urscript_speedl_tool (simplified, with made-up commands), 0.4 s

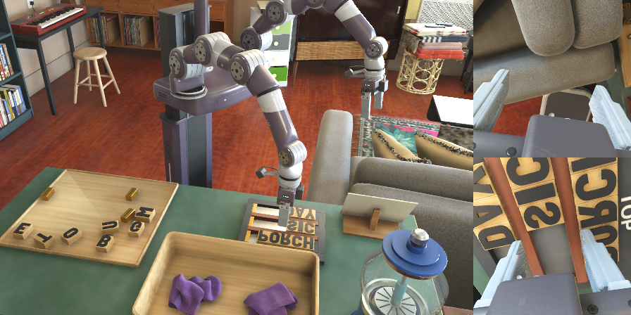R 173 823 966, 0 100 -1, -24 -1 -97, 64. L 509 638 1341, 12 99 -10, -64 0 -77, 94. Base. Camera 895, 2 54 84, 100 -3 0

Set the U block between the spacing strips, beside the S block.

right: speedl(in_tool([-0.259, 0.078, -0.040, 0.01, 0.00, 0.51]), a=5)
right: rq_move(83)
left: speedl(in_tool([-0.001, 0.001, -0.001, 0.00, 0.00, 0.00]), a=5)
left: rq_move(0)
set_base([0.000, 0.000, 0.000])
